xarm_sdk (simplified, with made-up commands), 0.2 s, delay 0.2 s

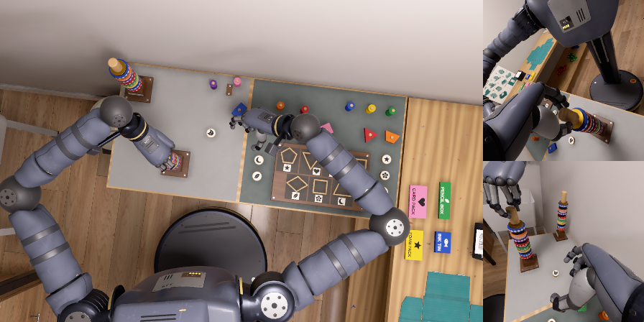R 485 -196 253, -31 39 -87, 78 62 0, 45, tips 14 5 121, 15 89 123, 7 43 74, -10 40 66, -21 39 59. L 448 39 303, 1 1 -100, 78 62 1, 28, tips 14 -26 124, 24 -69 125, 7 -69 126, -10 -43 56, -22 -42 51. Base. Camera 333 -174 1458, 7 -1 -100, -9 -100 0
right.set_servo_cartesian([485.1, -195.5, 253.3, 180.0, -29.9, 128.7])
right.set_gripper_position(402)
right.move_thumb(13.8, 5.4, 121.2)
right.move_index(15.3, 88.5, 122.5)
right.move_middle(6.6, 43.1, 74.3)
right.move_ring(-10.2, 40.4, 65.7)
right.move_little(-21.3, 39.0, 59.5)
left.set_servo_cartesian([448.3, 38.6, 302.9, 179.5, -0.1, 128.3])
left.set_gripper_position(249)
left.move_thumb(13.7, -25.5, 124.4)
left.move_index(23.9, -68.6, 125.2)
left.move_middle(6.7, -68.8, 125.9)
left.move_ring(-10.1, -43.2, 55.9)
left.move_little(-21.9, -41.9, 51.0)
base.move(0.0, 0.0, 0.0)

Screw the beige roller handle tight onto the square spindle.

right.set_servo_cartesian([484.8, -195.0, 253.9, 180.0, -29.8, 128.7])
right.move_thumb(13.7, 5.3, 121.2)
right.move_middle(6.6, 43.1, 74.4)
right.move_ring(-10.3, 40.5, 65.7)
right.move_little(-21.0, 38.9, 59.5)
left.set_servo_cartesian([447.6, 39.8, 303.0, 180.0, -0.1, 176.5])
left.set_gripper_position(337)
left.move_thumb(14.2, -20.5, 124.4)
left.move_index(23.8, -72.6, 125.1)
left.move_middle(6.7, -73.3, 125.9)
left.move_ring(-10.0, -40.4, 61.7)
left.move_little(-21.1, -38.9, 57.4)
